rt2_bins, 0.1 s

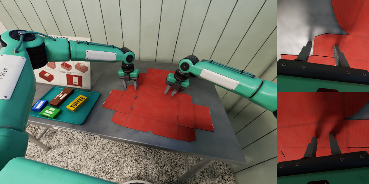R 648 -60 19, 2 24 -97, -5 -97 -24, 31. L 660 178 15, 0 -7 -100, -5 -100 7, 56. Base. Head 12 44. Camera 134 19 500, 70 15 -70, 21 -98 0

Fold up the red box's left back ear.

0 128 128 128 128 128 128 183 128 126 129 128 128 128 127 128 128 128 128 128
